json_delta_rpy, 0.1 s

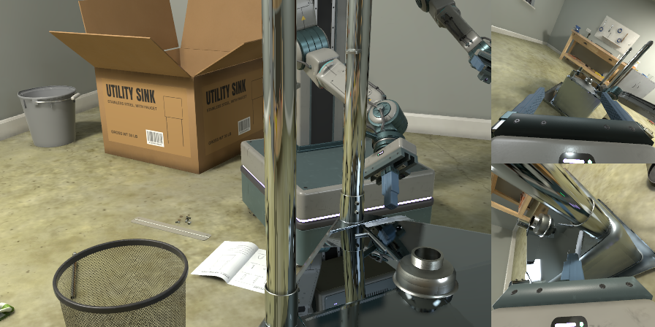R 651 -204 395, 72 -39 -58, -70 -34 -63, 0. L 369 299 549, 87 -48 -10, -40 -81 44, 110. Camera 1512 -795 852, -89 30 -34, 33 94 -3

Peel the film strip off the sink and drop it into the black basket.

{"right": {"position": {"x": -6.0, "y": 6.9, "z": -1.1}, "rotation": {"roll": 2.9, "pitch": -1.4, "yaw": 1.1}, "grip": 0.11}, "left": {"position": {"x": 0.0, "y": 0.1, "z": 0.0}}}
